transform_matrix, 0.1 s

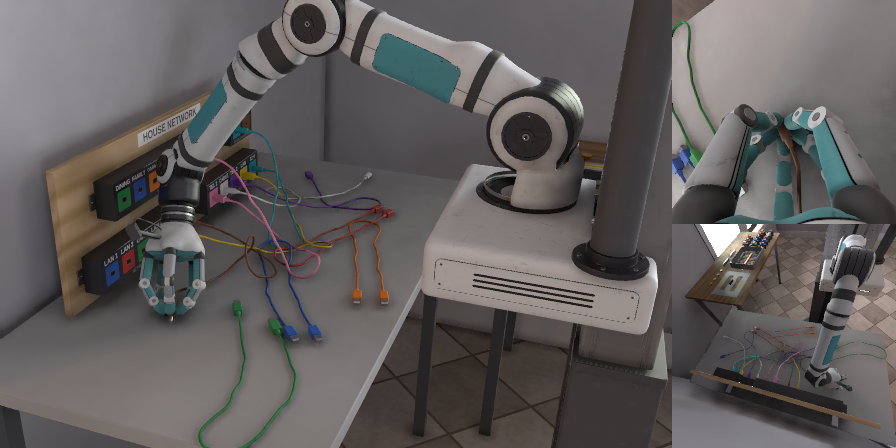R 623 81 20, -21 58 -79, 27 -74 -61, 16, tips 0 -17 145, 14 -4 144, 10 12 145, -9 12 144, -14 -5 144. Base. Camera -2 1071 707, 29 -86 -41, -94 -33 3
matrix: 0.939 0.272 -0.209 0.623 0.343 -0.743 0.575 0.081 0.001 -0.612 -0.791 0.020; gripper: 0.016; thumb: 0.000 -0.017 0.145; index: 0.014 -0.004 0.144; middle: 0.010 0.012 0.145; ring: -0.009 0.012 0.144; little: -0.014 -0.005 0.144
base: 0.000 0.000 0.000

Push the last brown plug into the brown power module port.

gripper: 0.000; thumb: 0.000 -0.006 0.139; index: 0.000 0.000 0.136; middle: 0.000 0.000 0.136; ring: 0.000 0.000 0.136; little: 0.001 0.000 0.135
base: 0.000 0.000 0.001
